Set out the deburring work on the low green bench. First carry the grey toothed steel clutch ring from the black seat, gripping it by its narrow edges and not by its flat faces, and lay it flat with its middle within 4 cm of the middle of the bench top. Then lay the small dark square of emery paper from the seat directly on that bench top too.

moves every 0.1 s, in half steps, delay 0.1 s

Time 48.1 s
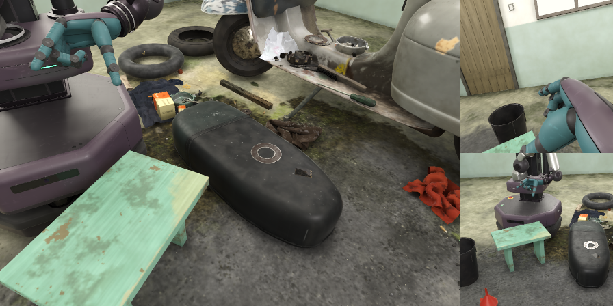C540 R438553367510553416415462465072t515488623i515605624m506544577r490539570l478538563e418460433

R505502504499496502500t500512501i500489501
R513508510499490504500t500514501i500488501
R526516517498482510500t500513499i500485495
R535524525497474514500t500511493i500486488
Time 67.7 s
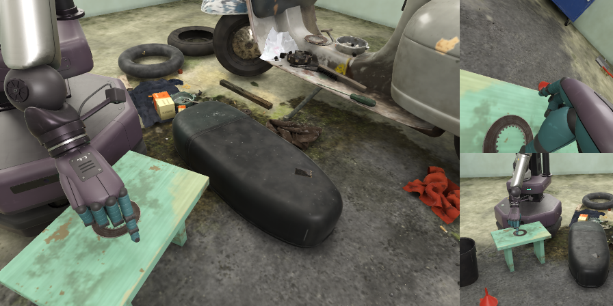C540 R453604334501600499570499429068t515490623i515602625m506544574r490540566l478539559e432473390

R557474540494498493500t500515501i500488500
R574472551492496488500t500512500i500493499e525500583
R591474564486494481500t500513500i500491499e538514604
R601478575483492474500t500514500i500488500e545528615
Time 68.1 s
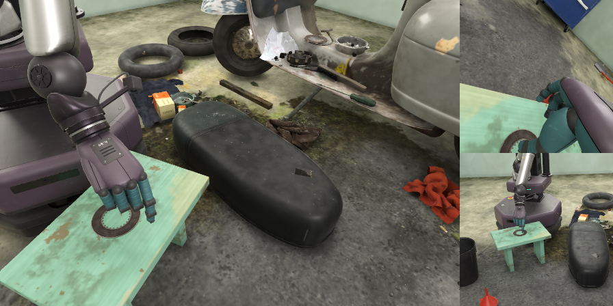C540 R464600341506600495571493430043t515508624i515588625m506544574r490540566l478539559e435473402

R608482580480488468500t500513500i500488500e547540615
R611486583480486464500t500510500i500488500e545550608
R612490581482482465500t500508500i500488500e539554595
R614494582485482466500t500508500i500488500e534556582
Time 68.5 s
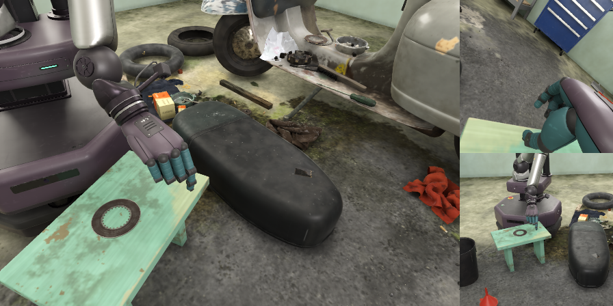C540 R482597354524596486573472437021t515522624i515572625m506544574r490540566l478539559e442480419

R614500580490480472500t500503500i500498500e527550567
R616504581495478481500t501505499i501494499m500500499r500500499e520542553
R617508579496478488500t500503500i500496500m500500501r500500501
R617510579499476493500t500503500r500500501
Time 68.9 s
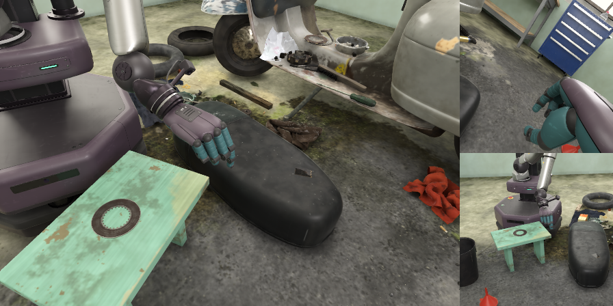C540 R502598367538592485576461448011t515528624i516564625m506544574r490540566l478539559e446487429

R617514579500476496500t500504499i500496499m500499500r500500499
R617518579499476497500t501513496i502488496m500500497r500500497l501501498
R616526576499478502500t500503499i500496499m500500499r500500499l501500500e519542518
R616532576501478509500t501506499i501493499m500500498r500500499l500500499e521544513
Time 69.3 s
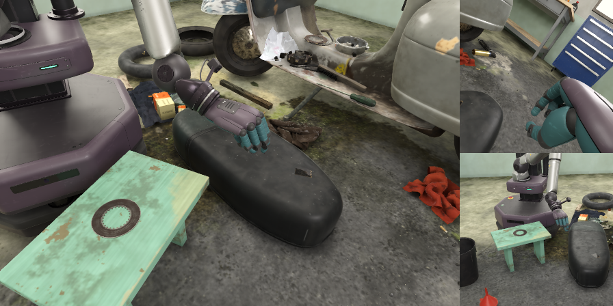C540 R521601379540591490581459458000t516537622i517556623m506543573r490540564l479539558e448492432

R615540574503480519500t501509498i502491497m500500497r500500497l500500498
R613548573504480527500t499494502i499507502m500500502r500500501l500500501
R608560569505482536500m500500502
R600570562505484541500t499491502r500500502
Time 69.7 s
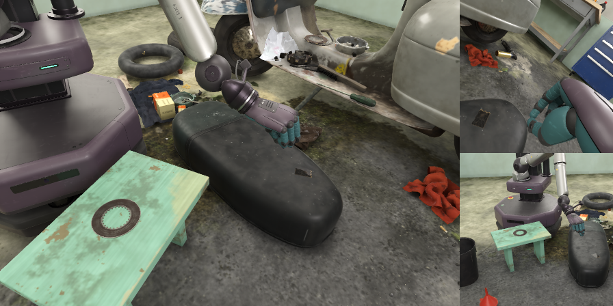C540 R539610392528596496590472467003t515534624i516560625m506543573r490540565l479539559e452499429

R589584553505486543500m500500501r500500501
R575596543503488540500
R555600529502492533500
R535596516503496525500
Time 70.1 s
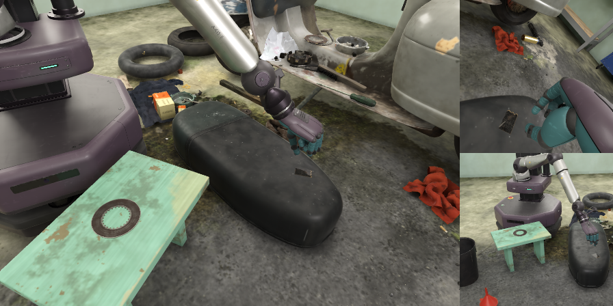C540 R551625400505600499596495473008t515530624i515563626m506543574r490540566l479539559e458514415

R519578507
R507560503501498507500
R503534503
R500516500
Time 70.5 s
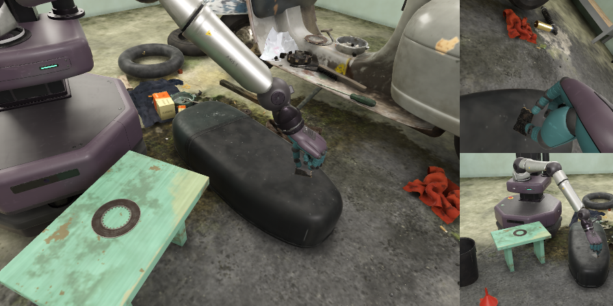C540 R554636401499600500597501475008t515530624i515563626m506543574r490540566l479539559e460526411

hold
hold
hold
R500500500500502500500
R497506501500504500500
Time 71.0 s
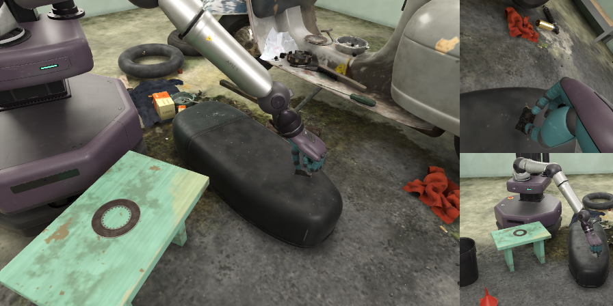C540 R554637401499600500597501475008t515530624i515563626m506543574r490540566l479539559e460527411

R497508501
R496508500
R498508499
R498506499
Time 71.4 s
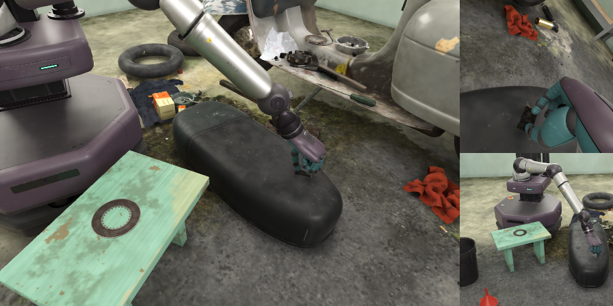C540 R553639401499600500596501473008t515530624i515563626m506543574r490540566l479539559e460529412

R500508500
R498508499
R497510501
R496512500
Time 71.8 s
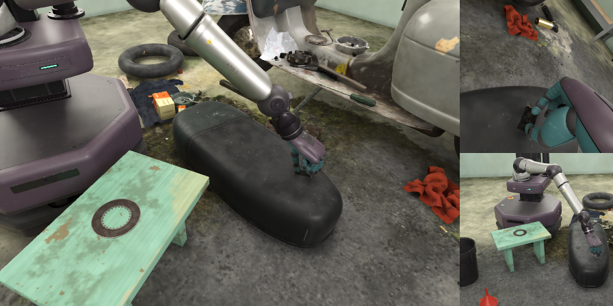C540 R554639400499600500596501473007t515530624i516561625m506543574r490540566l479539559e460529412

Ri499503500
R496512500
Ri499504501
R496512500t500501500i499503501
Rt500506499i500497499m500500499r500500499l500500499
Rt501512497i501491497m500500497r500500497l501500497
Rt501514497i502489497
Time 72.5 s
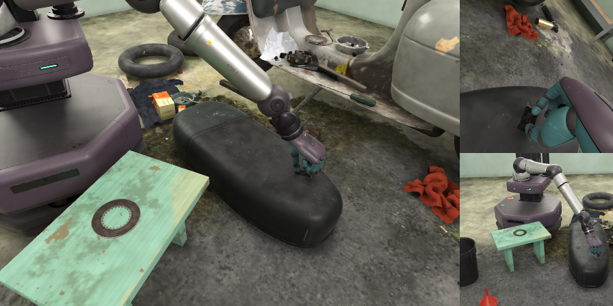C540 R554639401499600500596501473006t515531624i516560624m506543574r490540565l479539559e460530412

Rt501511497i501493498m500500497r500500497l501501497
Rt500492502i498510503m500500502r500500502l500500502
Rt500488503r500500502l500500502
R498510499t500486504i498511503l500499502
